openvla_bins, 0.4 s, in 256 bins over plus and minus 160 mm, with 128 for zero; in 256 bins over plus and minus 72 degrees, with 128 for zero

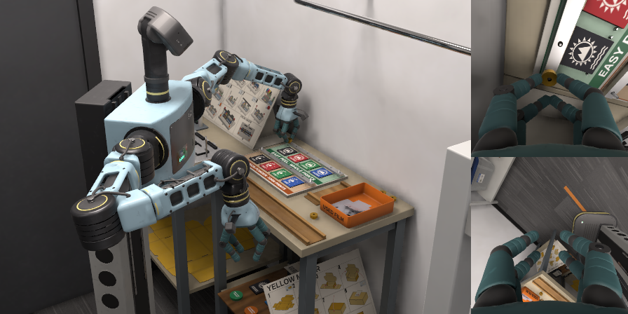R 29 219 1433, 19 90 39, -95 7 29, 30, tips 19 -23 131, 19 23 131, -19 23 131, -19 -23 131. L 193 -79 2401, -5 87 49, -66 34 -67, 17, tips 19 16 130, 19 -17 131, -19 -5 127, -19 6 127. Base. Camera 1018, -2 -90 -44

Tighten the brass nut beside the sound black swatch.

128 128 128 128 128 128 69 128 128 128 128 128 128 128 128 128 128 128 128 128 128 128 129 131 129 5 128 128 128 129 129 127 128 128 128 128 128 128 128 128 128
